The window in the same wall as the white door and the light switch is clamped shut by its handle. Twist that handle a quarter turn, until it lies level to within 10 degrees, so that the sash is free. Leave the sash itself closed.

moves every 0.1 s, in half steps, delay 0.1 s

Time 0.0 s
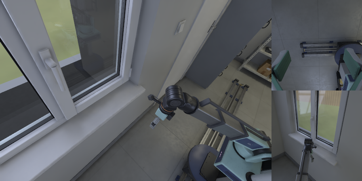C550 R556657329499600500568501573096e579611327

hold
B500504500
B500514500
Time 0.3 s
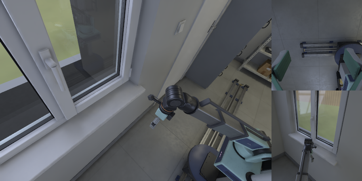C550 R556657329499600500568501573096e579611327

B500528500
B500542501
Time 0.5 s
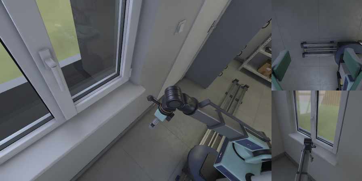C550 R552657325499600500568501573096e575611323

B500552501
B501559501
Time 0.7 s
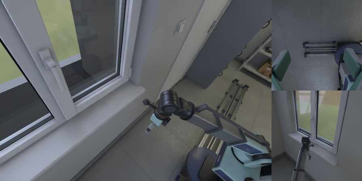C550 R547657319499600500568501573096e572611319

B501563501
B500563501
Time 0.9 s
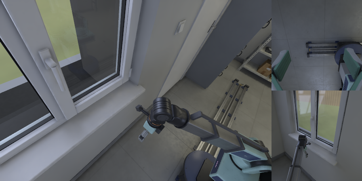C550 R538657310499600500568501573096e563611310

B500559501
B501552501
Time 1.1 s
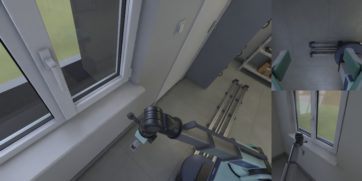C550 R529657299499600500568501573096e554611300

B501542501
B500529501
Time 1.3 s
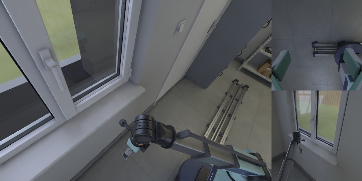C550 R521658291499600500568500573096e546611291

B500514500
hold
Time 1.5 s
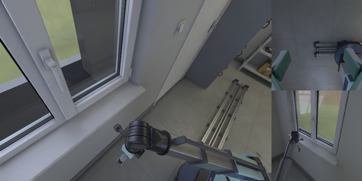C550 R517658286499600500568500573096e540611285

hold
hold
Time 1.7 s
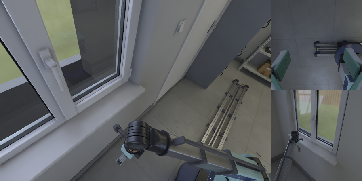C550 R517658287499600500568500573096e540611285

hold
hold
R489486506506500505500
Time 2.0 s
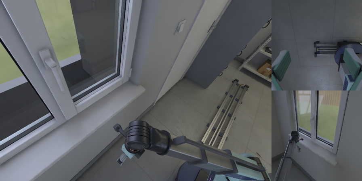C550 R518657287499600500568501573096e541611286

R475472513511500512494
R457448521520500520500
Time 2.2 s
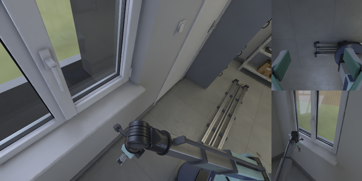C550 R517657287499600501568501573096e541611285

R442432529527500527489
R431420532530500532500
